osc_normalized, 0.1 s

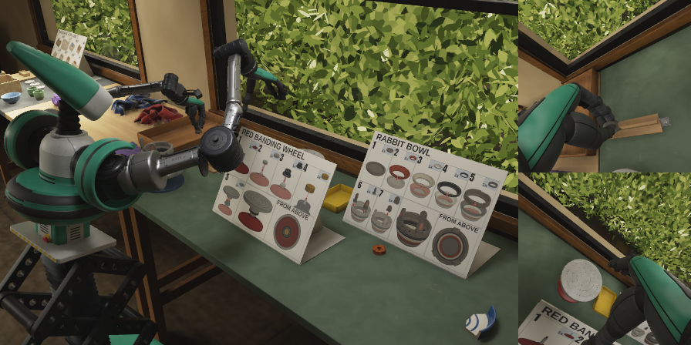R 581 -290 1152, 1 0 -100, 99 -12 1, 96, tips 15 -22 117, 21 117 119, 4 116 119, -13 117 115, -29 114 95. L 607 60 990, 4 3 -100, -98 -20 -4, 3, tips 15 -37 124, 24 -55 126, 7 -55 125, -10 -42 56, -22 -41 51. Base. Camera -593 -1348 1713, 65 61 -45, 66 -75 -6

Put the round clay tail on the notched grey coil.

[0.000, 0.000, 0.000, 0.000, 0.000, 0.000, -1.00, 0.000, 0.000, 0.000, 0.000, 0.000, 0.000, 0.000, 0.000, 0.000, 0.000, 0.000, 0.000, 0.000, 0.000, 0.000, -0.132, 0.057, -0.006, 0.002, -0.005, -0.085, 1.00, 0.000, 0.000, 0.000, 0.000, 0.000, 0.000, 0.000, 0.000, 0.000, 0.000, 0.000, 0.000, 0.000, 0.000, 0.000, 0.000, 0.000, 0.000]
